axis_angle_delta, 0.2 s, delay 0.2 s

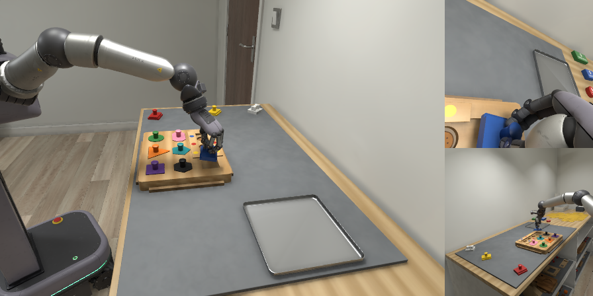R 419 -637 894, 1 19 -98, 28 -94 -18, 10, tips 13 28 104, 20 52 105, 6 50 105, -9 35 50. Base. Camera 8 -1140 1250, 59 65 -48, 75 -66 3

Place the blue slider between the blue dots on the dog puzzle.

position: 0.3 0.0 -1.3; rotation: 0.16 -0.02 0.99 10.8; gripper: 0.0; thumb: 0.1 0.4 -0.1; index: -0.1 -0.3 -0.1; middle: 0.0 -0.1 0.0; ring: 0.0 -0.1 0.1
